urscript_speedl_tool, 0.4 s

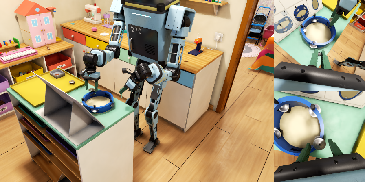R -282 760 1204, -3 99 -12, -96 0 29, 58. L -75 710 1105, -63 76 15, 24 1 97, 11. Base. Camera 1608, 1 54 84, 100 -3 0

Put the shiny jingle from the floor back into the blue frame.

speedl(in_tool([-0.006, -0.001, 0.002, 0.00, 0.69, 0.00]), a=5) # right
rq_move(120) # right
speedl(in_tool([0.000, 0.000, 0.000, 0.00, 0.00, 0.00]), a=5) # left
rq_move(255) # left
set_base([0.000, 0.000, 0.000])
